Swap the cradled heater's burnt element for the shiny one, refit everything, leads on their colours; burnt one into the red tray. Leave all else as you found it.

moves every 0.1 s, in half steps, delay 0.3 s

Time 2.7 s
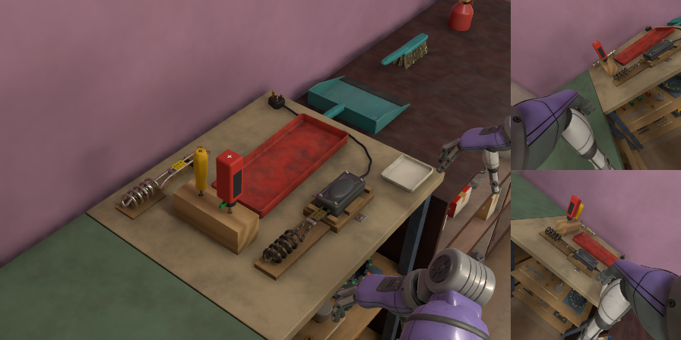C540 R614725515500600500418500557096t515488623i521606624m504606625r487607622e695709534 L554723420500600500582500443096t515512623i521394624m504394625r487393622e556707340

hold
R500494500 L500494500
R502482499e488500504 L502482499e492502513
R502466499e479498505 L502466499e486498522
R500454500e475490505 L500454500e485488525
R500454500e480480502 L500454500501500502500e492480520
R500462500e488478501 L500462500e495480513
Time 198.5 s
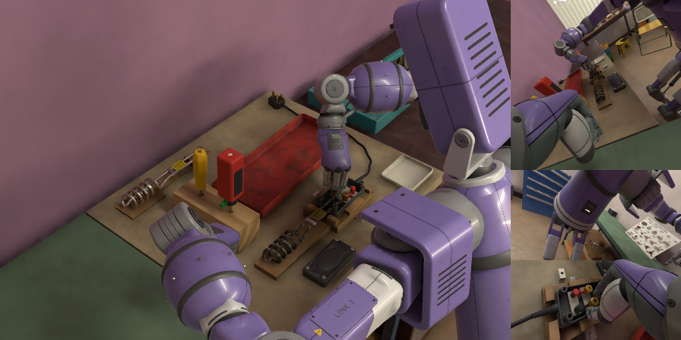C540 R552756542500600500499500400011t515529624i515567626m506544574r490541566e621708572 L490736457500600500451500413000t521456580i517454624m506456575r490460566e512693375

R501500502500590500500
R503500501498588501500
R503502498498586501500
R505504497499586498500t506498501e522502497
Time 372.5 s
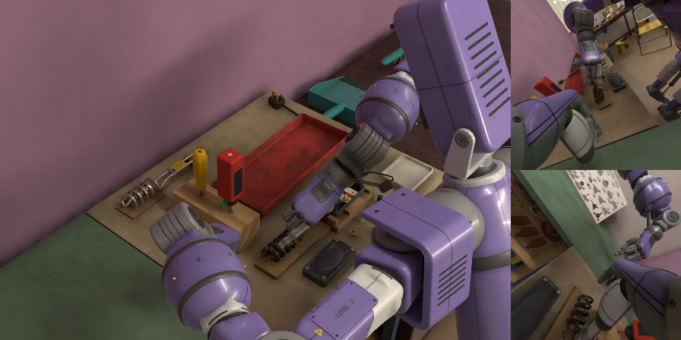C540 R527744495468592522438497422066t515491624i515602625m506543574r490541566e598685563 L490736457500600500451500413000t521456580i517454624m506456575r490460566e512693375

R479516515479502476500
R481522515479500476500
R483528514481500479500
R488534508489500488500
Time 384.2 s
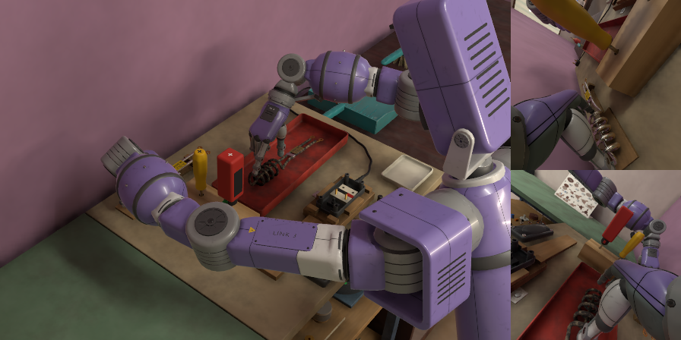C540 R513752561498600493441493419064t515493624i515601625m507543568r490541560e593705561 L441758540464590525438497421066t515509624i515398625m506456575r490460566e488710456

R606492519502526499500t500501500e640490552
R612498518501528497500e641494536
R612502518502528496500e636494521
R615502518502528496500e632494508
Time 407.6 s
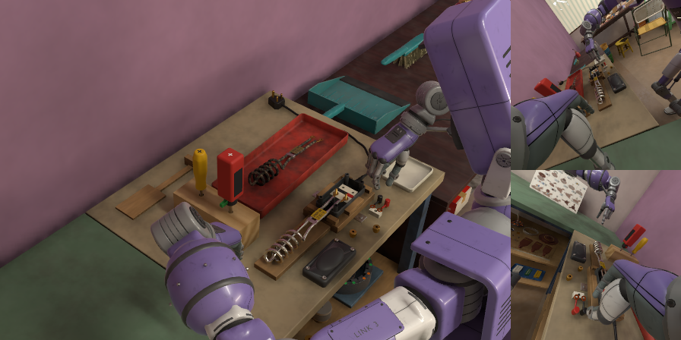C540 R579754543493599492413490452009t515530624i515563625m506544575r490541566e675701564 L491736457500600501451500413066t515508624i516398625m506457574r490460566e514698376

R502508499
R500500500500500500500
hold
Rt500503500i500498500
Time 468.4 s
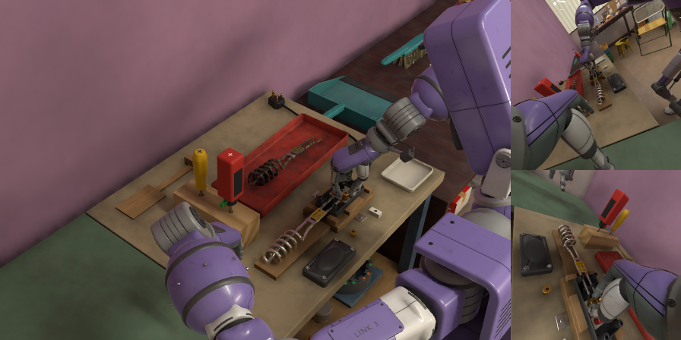C540 R557756538500600500400500499003t514534624i516560625m507545563r490543556e644679568 L491736457500600501451500413066t515508624i516398625m506457574r490460566e514698376

R499500498500484500500t500501500i500499500m500500499r500501499e507508503
R499502498500468500500t500499500i500501500m500500498
R500502500500452500500t500499500e504508502
R501500502500444500500t500498500i500502500e503524505
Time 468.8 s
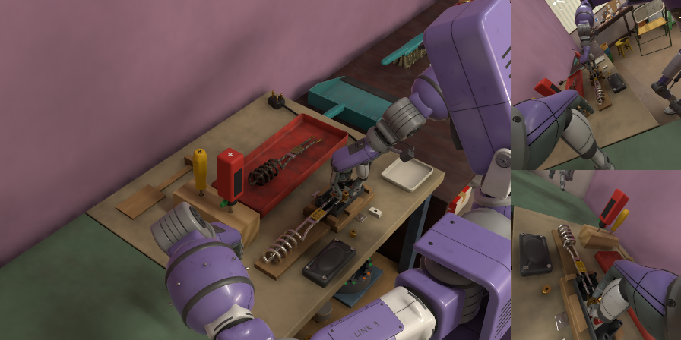C540 R557756538500600500400500498003t514534624i516561625m507545565r490542558e644679568 L491736457500600501451500413066t515508624i516398625m506457574r490460566e514698376

R499500503501440502500e504550509
R500500500501430502500e496574512 Le501502502
R502500499500418500500t500499500i500499500m500500501e480580509
R501500502500408500500t501498500i500501500m500499505r500498504
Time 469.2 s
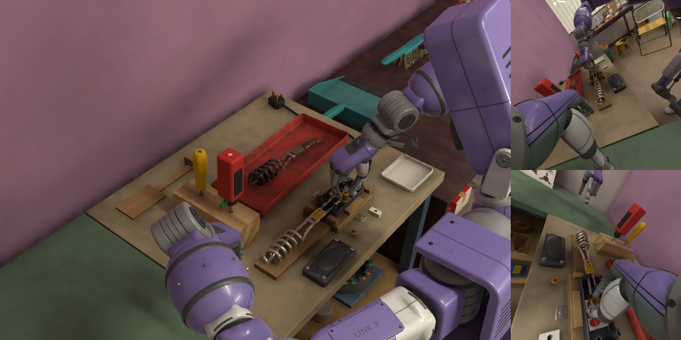C540 R557756538500600500406500467006t514532624i516562625m507545564r490543557e645682568 L491736457500600501451500413066t515508624i516398625m506457574r490460566e514698376

R500500500498402501500
R500500500498402501500m500499505r500498504e422518493
R500502500501400502500r500499503
R498500501503398501500m500500502r500500503e404504481
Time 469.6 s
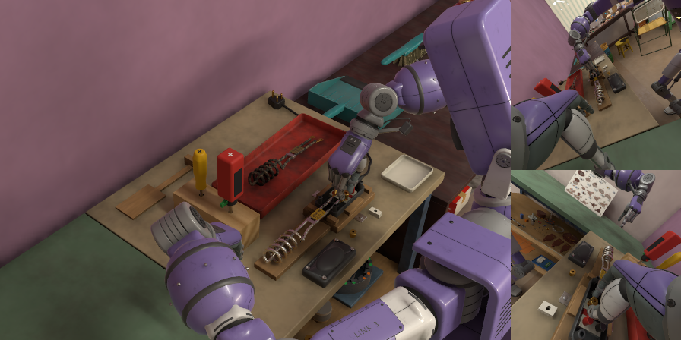C540 R557756538500600500440501420006t515532624i516563625m507544565r490542558e640696570 L491736457500600501451500413066t515508624i516398625m506457574r490460566e514698376

R498502501503400501500m499501503r500500504
R500500500503398501500i499501501m499500502e412488471
R500500500503400501500m500500502
R501502502503400501500i499502501m500500502e432488469
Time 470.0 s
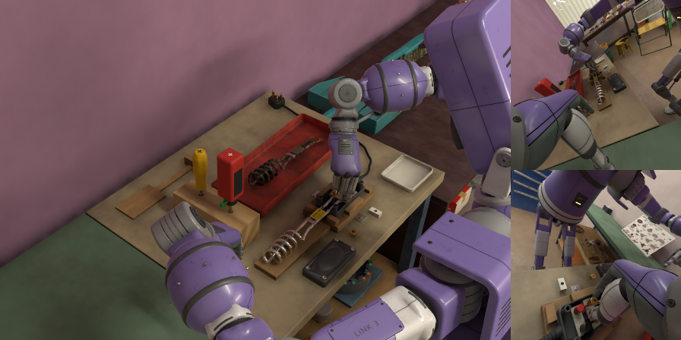C540 R557756538499600499509499400008t515530624i516564625m507543570r490540563e623699567 L491736457500600500451500413066t515508624i516398625m506457574r490460566e514698376

R500504500502400499500e438474467
R496502498503398501500t495499500e442456465
R497500499503400501500e460450470
R501500502503422501500i500499500
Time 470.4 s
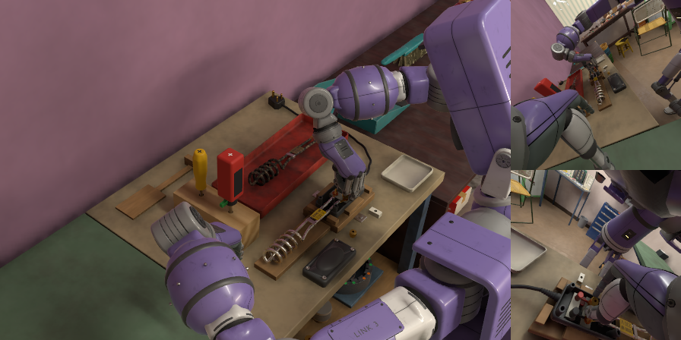C540 R557756538499600499575500433009t519530624i515565626m506543572r490541565e607698561 L491736457500600500451500413066t515508624i516398625m506457574r490460566e514698376

R499502503501460502500
Rt501500500i501496499
R498502504
Ri501494498
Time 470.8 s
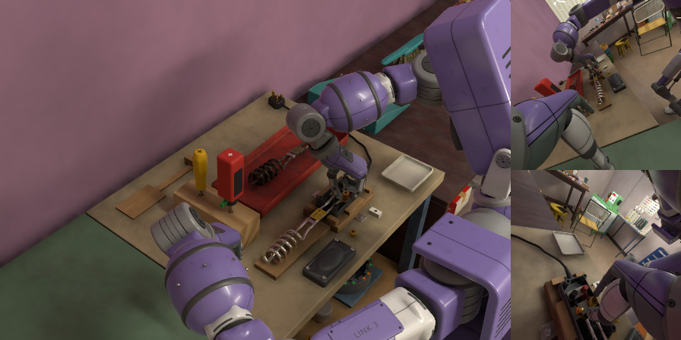C540 R557756538500600500600500496011t514529624i515567626m506543573r490541565e598690555 L491736457500600501451500413066t515508624i516398625m506457574r490460566e514698376

Rt500504500i500496499m500500501
Ri501497499
R498502504503506501500
R498502504502512499500t500503500
R498502504500520500500t500503500i500498499
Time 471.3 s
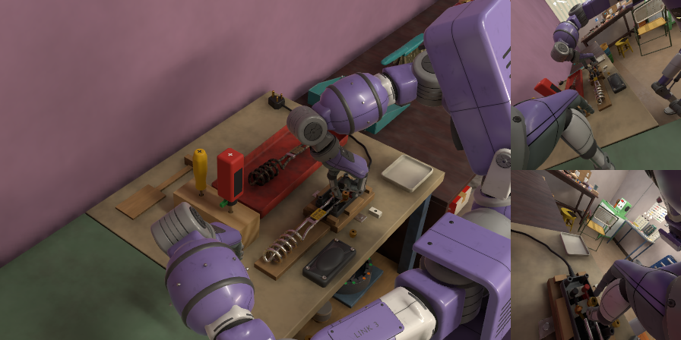C540 R557756537500600499600500501011t515530624i514568626m506544574r490541565e598690555 L491736457500600501451500413066t515508624i516398625m506457574r490460566e514698376

R499502503501530502500t500503500i500498500
R501502502501554502500t501501499i501496499e515504511
R500500500500586500500t501505498i501492498m500500498r500500499
R500500500500608500500t502509497i502489497m500500497r500500497e547508529
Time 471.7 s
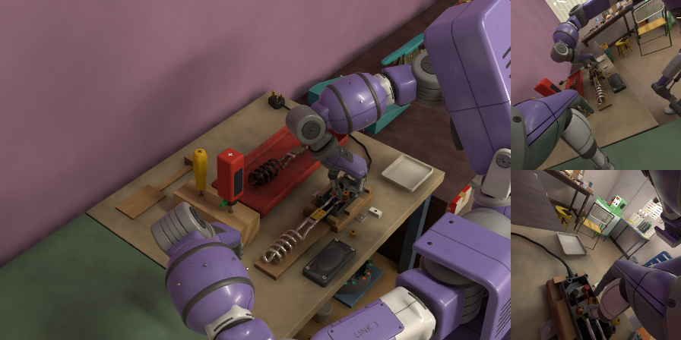C540 R557756538500600500600500494008t515533624i515569626m506544574r490541565e598690555 L491736457500600501451500413066t515508624i516398625m506457574r490460566e514698376

R501500502498610501500t501509497m500500497
R501500502498612501500i501491498m500500497r500500497e577500537
R500502500500612500500t501505499i500495499m500500497r500500497
R500500500500612500500t501506498i500496499m500500497e595494532
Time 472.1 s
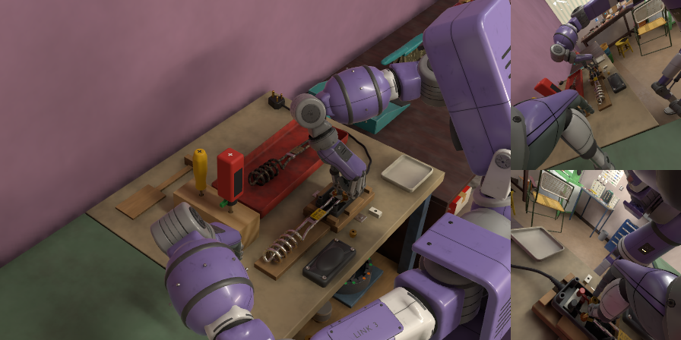C540 R557756538500600501581500441004t515535623i515565625m506544573r490541564e604692559 L491736457500600501451500413066t515508624i516398625m506457574r490460566e514698376

R500500500498612501500t502507498i501495499m500500497r500500497e600486526
R500500500498612501500t502509497i501493498m500500497r500501497
R500500500498614501500m500500497e592474510 Le499498498
R499500498498602501500t501508498m500500497r500501498
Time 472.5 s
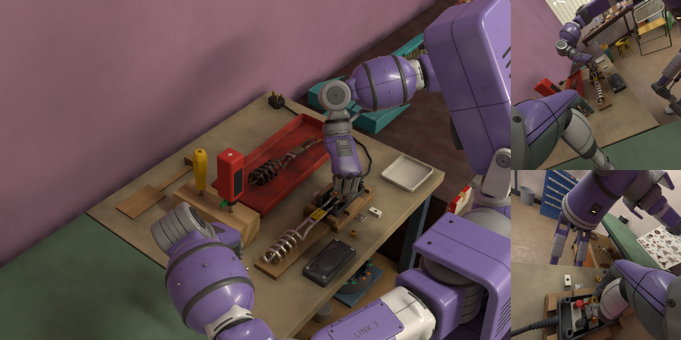C540 R557756538500600501510501401002t514535623i516562624m506544569r490541561e621692566 L491736457500600501451500413066t515508624i516398625m506457574r490460566e514698376

R499500498498584501500m500500497r500501498e547454494
R497500499498572501500m500501498
R497500499500568500500
R499500498500560500500e497448485
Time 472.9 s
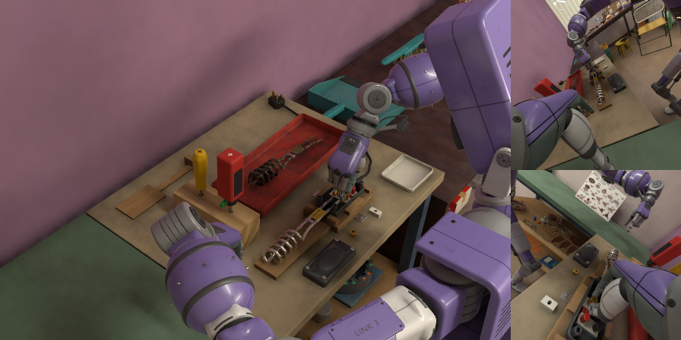C540 R557756538500600501434501425002t515536623i516561624m507544565r490542558e639686569 L491736457500600501451500413066t515508624i516398625m506457574r490460566e514698376

R499500498498552501500t501510497m500501499r500501500e504484495
R499502498497550499500e509518506
R497502499500550500500e511540512
R496500501500534500500t503510497
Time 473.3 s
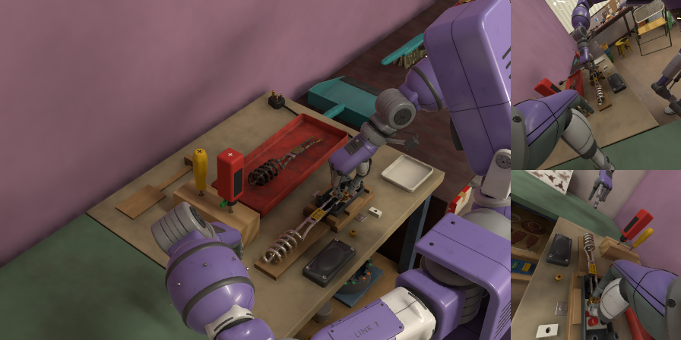C540 R557756538500600501406500465003t514535624i516561624m507545563r490542556e642674566 L491736457500600501451500413066t515508624i516398625m506457574r490460566e514698376

R497500502500514500500
R497500502
hold
R500500500i500495499
